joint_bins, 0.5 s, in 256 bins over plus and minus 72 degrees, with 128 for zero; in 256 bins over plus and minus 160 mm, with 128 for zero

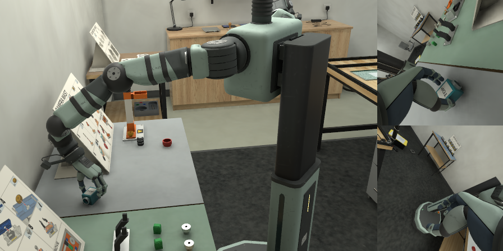R joints 134 41 -56 64 27 -93 119, 205 -644 287, 1 1 -100, -81 59 0, 26, tips 12 12 104, 12 66 105, 6 36 62, -8 34 55. L joints 85 35 -31 43 -62 -69 -152, 351 512 32, 0 0 -100, 96 30 0, 46, tips 13 -10 105, 20 -68 105, 5 -68 105, -8 -34 56. Torso joints 821. Base. Camera -513 1085 710, 57 -71 -42, -79 -62 -3

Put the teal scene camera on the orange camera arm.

128 128 128 128 128 128 128 82 128 128 128 128 128 128 128 128 128 128 128 128 128 128 128 128 128 128 128 112 128 127 128 128 135 128 128 135 128 128 128 128 128 128 128 128
